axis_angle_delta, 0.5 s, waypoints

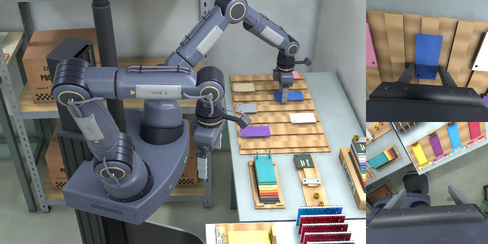R 358 -225 313, 0 0 -100, 0 -100 0, 110. L 418 557 12, 0 0 -100, 34 -94 0, 64. Base. Camera 651 -1148 1170, -29 74 -61, 94 34 -4

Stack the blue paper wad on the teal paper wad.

right position: 0.0 0.0 0.0; rotation: 0.57 -0.82 -0.02 0.1
left position: 0.0 -0.4 0.7; rotation: -0.06 0.07 -1.00 1.0; gripper: 4.7
base: 0.0 0.0 0.0
